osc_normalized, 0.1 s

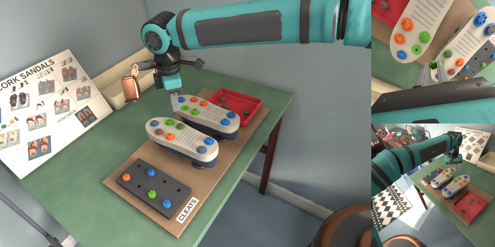R 766 272 158, 0 0 -100, -86 51 0, 19. Camera 280 603 610, 59 -44 -67, -67 -74 -10

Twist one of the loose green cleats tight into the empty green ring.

[0.016, -0.059, -0.029, 0.000, 0.000, 0.000, 1.00]
